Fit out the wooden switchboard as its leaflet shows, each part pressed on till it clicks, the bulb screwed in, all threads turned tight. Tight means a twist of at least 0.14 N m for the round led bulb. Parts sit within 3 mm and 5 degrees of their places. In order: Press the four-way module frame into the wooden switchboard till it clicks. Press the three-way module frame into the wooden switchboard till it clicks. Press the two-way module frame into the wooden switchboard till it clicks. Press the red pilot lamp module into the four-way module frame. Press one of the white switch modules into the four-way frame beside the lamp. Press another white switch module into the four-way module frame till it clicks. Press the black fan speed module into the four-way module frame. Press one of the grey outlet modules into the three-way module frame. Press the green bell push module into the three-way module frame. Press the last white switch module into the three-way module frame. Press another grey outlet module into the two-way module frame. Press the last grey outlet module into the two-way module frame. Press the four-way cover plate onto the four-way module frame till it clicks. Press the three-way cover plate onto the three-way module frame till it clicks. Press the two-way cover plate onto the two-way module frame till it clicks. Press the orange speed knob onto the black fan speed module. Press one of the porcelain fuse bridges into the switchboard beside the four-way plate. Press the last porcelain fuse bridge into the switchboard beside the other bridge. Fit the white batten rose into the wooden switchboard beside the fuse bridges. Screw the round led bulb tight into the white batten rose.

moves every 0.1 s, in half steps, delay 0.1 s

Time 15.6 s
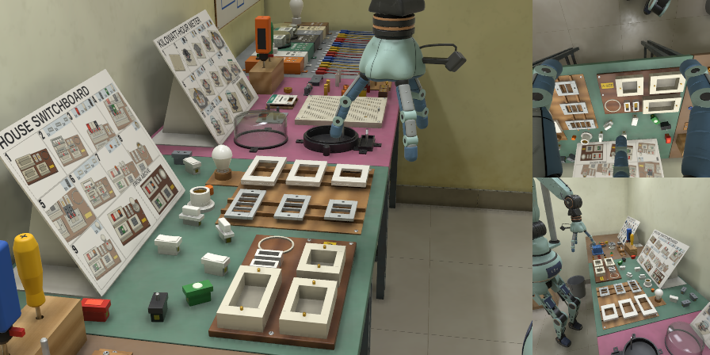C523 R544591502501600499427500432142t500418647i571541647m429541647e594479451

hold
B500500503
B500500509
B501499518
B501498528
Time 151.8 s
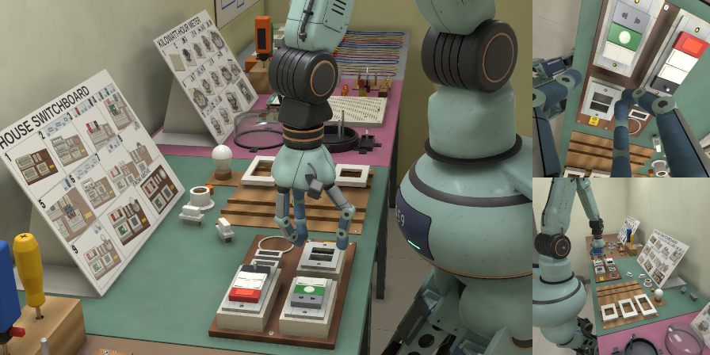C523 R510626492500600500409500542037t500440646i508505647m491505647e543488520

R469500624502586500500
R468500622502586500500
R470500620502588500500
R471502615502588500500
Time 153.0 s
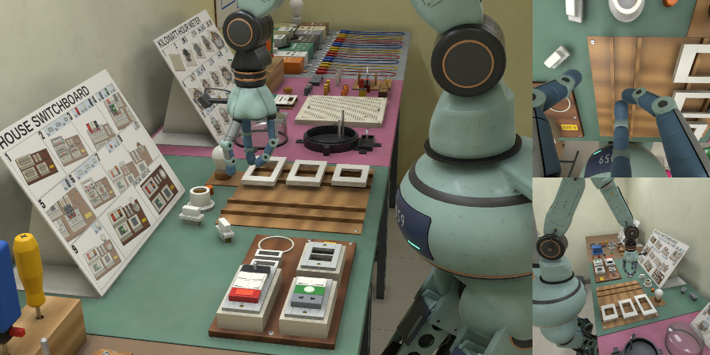C523 R489626569500600499572501570037t500440646i508505647m491505647e534491552

R441500617502546500500
R431502609502524502500
R417502599
R405500587
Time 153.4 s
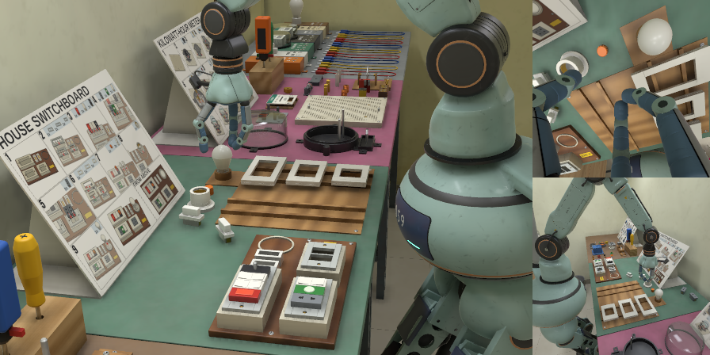C523 R476626594500600499591500541037t500440646i508505647m491505647e526498564

R393500569502500500500
R385502557
R383510547
R390522543
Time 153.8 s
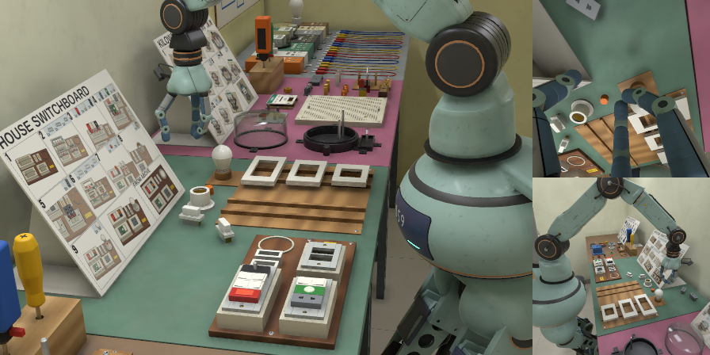C523 R453626610501600499592499539037t500440646i508505647m491505647e514514574

R413544533
R439560522
R467560510
R488546500
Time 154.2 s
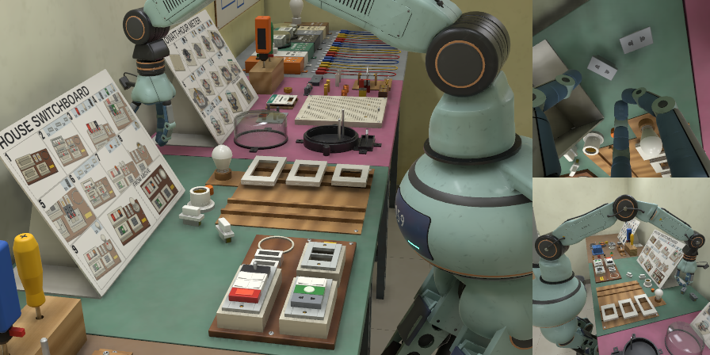C523 R434634617501600499592499539037t500440646i508505647m491505647e503535580

R498524498
R500508498
hold
hold
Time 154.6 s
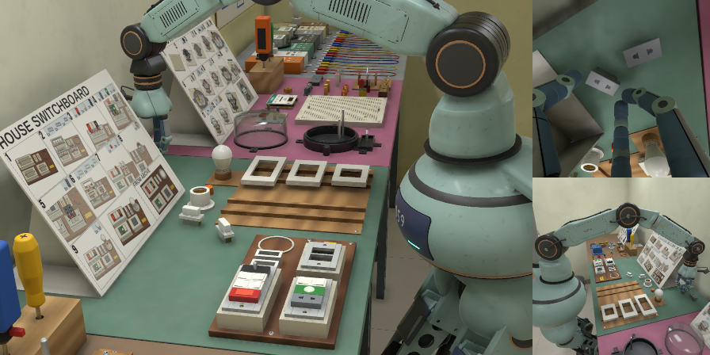C523 R433640617501600499592500539037t500440646i508505647m491505647e502540580

R502506498
R505514493
R503520495
R502522498500502500500
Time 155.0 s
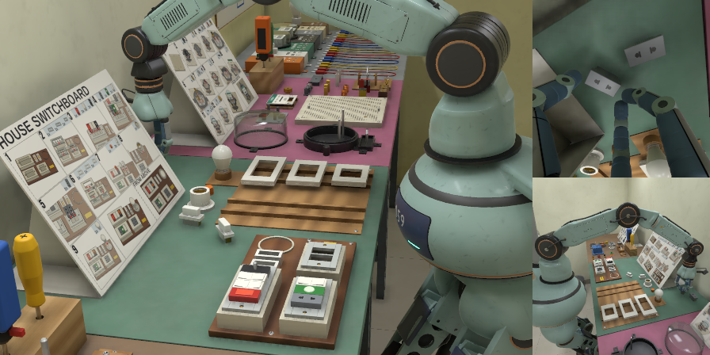C523 R433642617500600500592500539037t500440646i508505647m491505647e502540580

R500520500
R498514498
R498510498
R498506498
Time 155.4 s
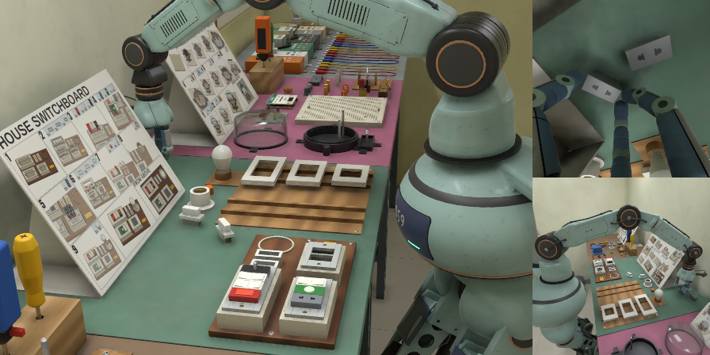C523 R433646616500600500592500539037t500440646i508505647m491505647e501542580

R498504500
hold
hold
hold
Rt500511501
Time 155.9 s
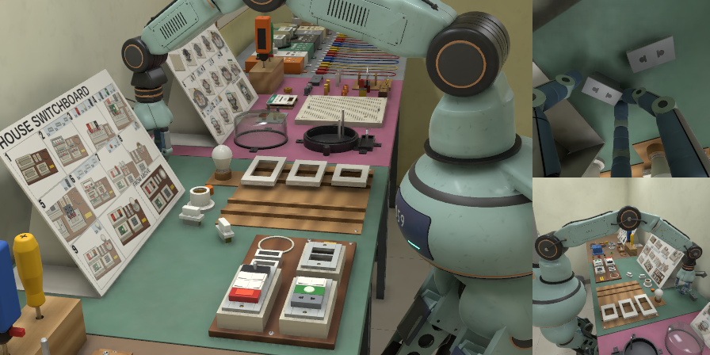C523 R433647616500600500592500539037t500440646i508505647m491505647e500543580

hold
Rt500508500
Rt500507499
Rt500509498i501499499m501498499
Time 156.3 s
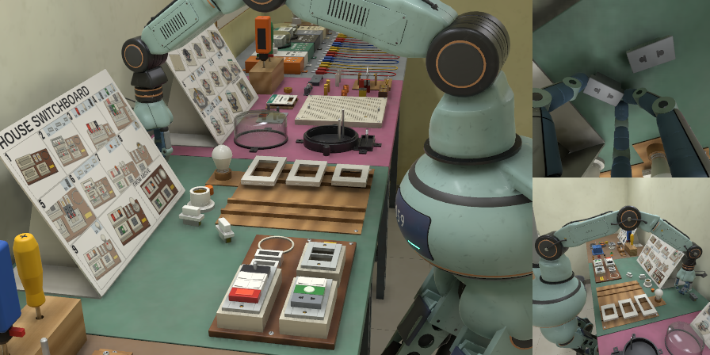C523 R433647616500600500592500539032t500448647i508506647m491506647e500543580

Rt500511498
Rt500511499i501497498m501495499
Rt500511499i501495498m501493498
Rt500510500i500492498m501491498
